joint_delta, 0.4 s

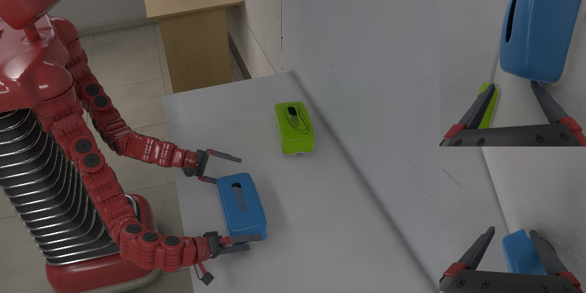R joints 61 22 5 9 73 -27 -142, 617 -663 57, 94 13 -32, -34 34 -88, 79. L joints -53 20 -7 14 -55 -22 161, 631 -378 58, 89 -24 -38, -45 -31 -84, 80. Torso joints 447. Camera 486 -1340 1033, 9 75 -66, 98 -20 -10

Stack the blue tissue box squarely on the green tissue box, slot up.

R496504503506500494536501 L504505494504509494478501
